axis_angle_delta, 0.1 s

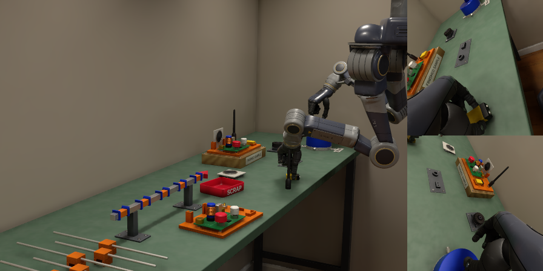R 403 -402 138, 0 0 -100, 70 71 0, 17, tips 15 25 124, 15 70 126, 6 43 74, -10 40 66, -21 39 59. L 337 117 19, 0 0 -100, -43 90 0, 11, tips 15 -27 124, 15 -62 125, 7 -44 67, -9 -41 60, -21 -40 54. Base. Camera -279 1996 533, 45 -87 -19, -89 -46 1

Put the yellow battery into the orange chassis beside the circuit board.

right position: 0.0 0.0 0.0; gripper: 1.6; thumb: 0.0 0.0 0.0; index: 0.0 0.0 0.0; middle: 0.0 0.0 0.0; ring: 0.0 0.0 0.0; little: 0.0 0.0 0.0
left position: 0.0 0.0 1.2; gripper: 0.0; thumb: 0.2 -2.4 -0.8; index: 0.4 2.4 -1.0; middle: 0.0 0.0 -0.3; ring: 0.0 -0.1 -0.3; little: 0.0 -0.1 -0.2
base: 0.0 0.0 0.0
